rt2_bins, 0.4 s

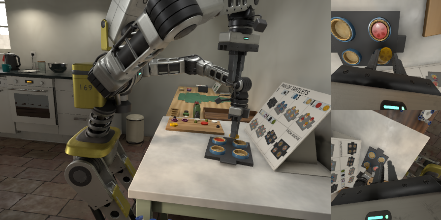R 420 -207 313, 0 0 -100, -89 -45 0, 12. L 519 9 57, -1 0 -100, 50 86 0, 36. Base. Camera 219 -833 362, 0 97 -25, 100 1 5

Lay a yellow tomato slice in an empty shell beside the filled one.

0 128 128 128 128 128 128 228 140 114 128 128 128 128 174 128 128 128
